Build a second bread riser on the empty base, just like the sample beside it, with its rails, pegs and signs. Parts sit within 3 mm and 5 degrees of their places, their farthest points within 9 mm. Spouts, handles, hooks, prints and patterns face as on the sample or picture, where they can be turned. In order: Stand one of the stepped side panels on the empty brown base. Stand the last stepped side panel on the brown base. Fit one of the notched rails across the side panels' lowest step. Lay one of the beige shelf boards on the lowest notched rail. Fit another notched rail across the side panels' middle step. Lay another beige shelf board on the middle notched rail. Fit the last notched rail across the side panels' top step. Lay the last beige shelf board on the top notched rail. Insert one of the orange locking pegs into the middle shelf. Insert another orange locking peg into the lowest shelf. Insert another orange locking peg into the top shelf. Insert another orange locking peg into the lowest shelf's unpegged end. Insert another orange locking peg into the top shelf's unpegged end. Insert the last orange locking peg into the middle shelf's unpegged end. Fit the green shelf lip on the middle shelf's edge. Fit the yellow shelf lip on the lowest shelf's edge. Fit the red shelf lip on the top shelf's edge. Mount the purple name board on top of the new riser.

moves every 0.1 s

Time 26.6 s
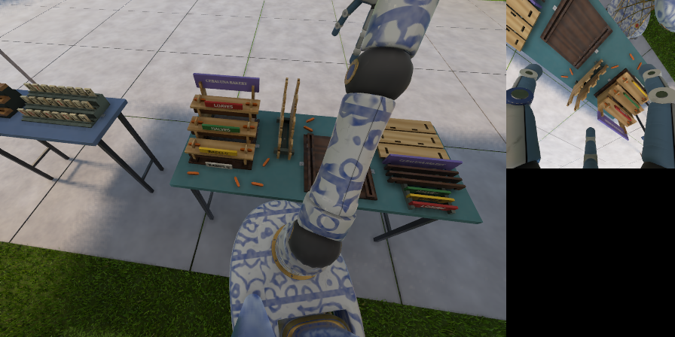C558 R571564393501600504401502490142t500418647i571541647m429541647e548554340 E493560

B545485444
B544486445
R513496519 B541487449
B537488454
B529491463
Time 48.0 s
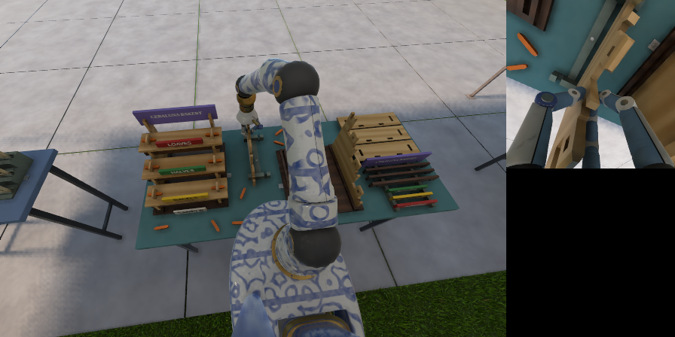C560 R494674402501600501401501488005t500484646i503506645m493506643e522570340 E493560

R500490501
R500482501
R500476501
R500479500i474477472m526483477
R499487501i471479470
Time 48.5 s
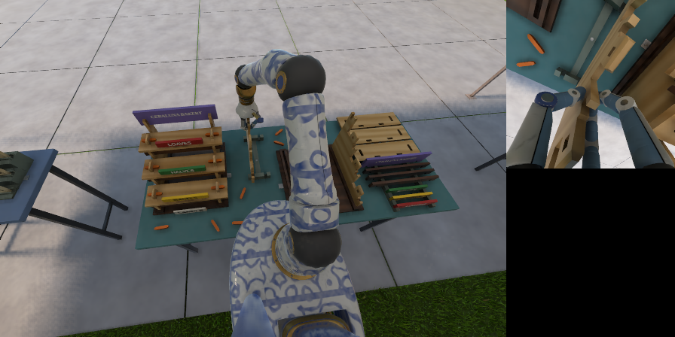C560 R493664402500600501401500488005t500484646i503506645m493506643e523565337 E493560

R500494501499500500500
hold
hold
hold
hold
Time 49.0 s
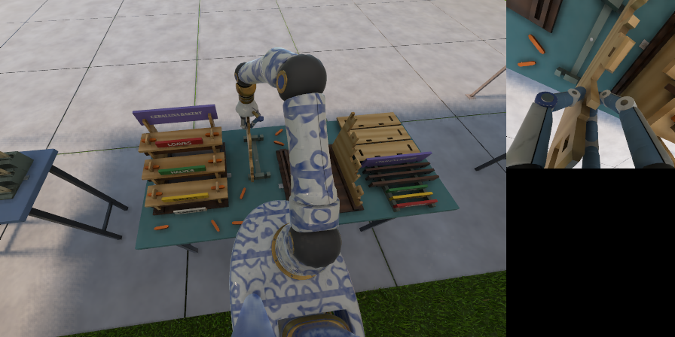C560 R494663402500600501401500488005t500484646i503506644m493506643e523565337 E493560

hold
R500501502
hold
R500501501
hold
hold
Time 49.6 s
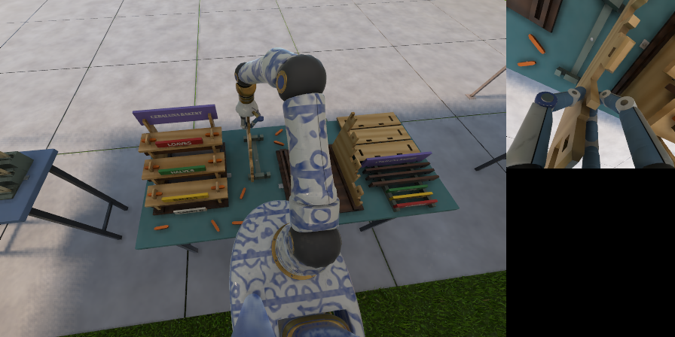C560 R494663402500600501401500488005t500484646i503506644m493506643e523565337 E493560

R501497500
R504493498
R511489493
R519488487
R529491480
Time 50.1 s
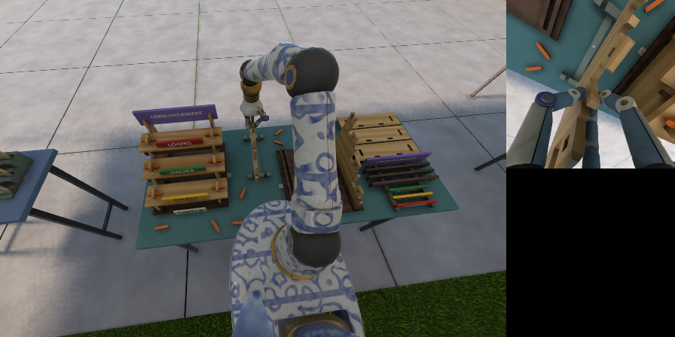C560 R498658398500600501401500488005t500484646i503506644m493506643e526559333 E493560

R537496475500499500500
R542501471
R542504470499499499500
R542506471
R542507471499499499500
